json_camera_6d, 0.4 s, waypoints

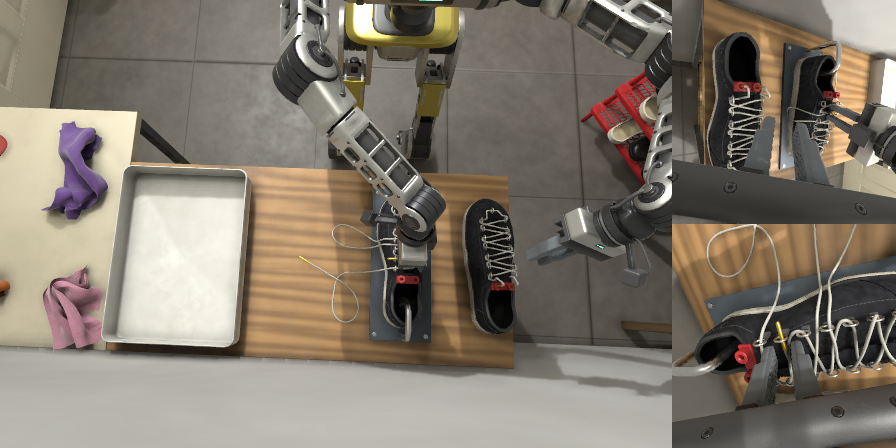R 141 70 895, 0 46 89, 4 -89 46, 16. L 364 58 770, -51 41 76, -86 -29 -42, 20. Base. Camera 1866, -1 -18 -98
{"right": {"position": [0.141, 0.070, 0.895], "rotation": [-0.999, -0.040, 0.018, 0.043, -0.888, 0.458], "gripper": 0.016}, "left": {"position": [0.364, 0.058, 0.770], "rotation": [-0.047, 0.865, -0.500, -0.860, -0.290, -0.420], "gripper": 0.020}, "base": [0.000, 0.000, 0.000]}

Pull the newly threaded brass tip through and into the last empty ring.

{"right": {"position": [0.117, 0.062, 0.882], "rotation": [-0.999, -0.039, 0.017, 0.042, -0.889, 0.457], "gripper": 0.016}, "left": {"position": [0.364, 0.058, 0.770], "rotation": [-0.047, 0.865, -0.499, -0.860, -0.289, -0.420], "gripper": 0.020}, "base": [0.000, 0.000, 0.000]}
